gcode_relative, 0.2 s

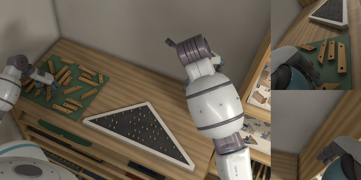R 716 60 569, 0 0 -100, 100 0 0, 119, tips 21 -14 152, 30 130 154, 6 130 155. L 371 762 53, -1 1 -100, -84 54 1, 19, tips 22 -37 153, 34 -76 154, 10 -75 155. Base. Camera 54 -342 1391, 41 48 -78, 78 -62 3

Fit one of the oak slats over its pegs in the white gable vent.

T2 G91 G1 X11.0 Y-19.7 Z17.1 A0.0 B0.0 C1.9 S3.6
